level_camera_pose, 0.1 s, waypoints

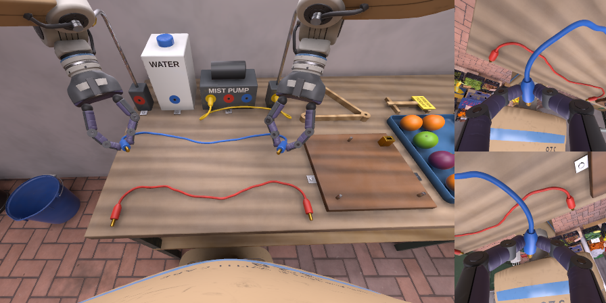R 127 326 254, -20 80 -56, 86 -13 -49, 11, tips 0 -14 145, 0 14 146. L -234 326 259, 32 79 -53, 78 10 62, 10, tips 0 11 145, 0 -16 146. Base. Head -2 54. Camera 1318, 0 82 58, 100 0 0
R532582314480580444586487451011t500500500i500500500 L442581315532579447578510562010t500500500i500500500 B500500500 E500500

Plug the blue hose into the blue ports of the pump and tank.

R529578312462572442570481431000t500535477i500452461 L445578315550570450559514580001t500466476i500550460 E505499
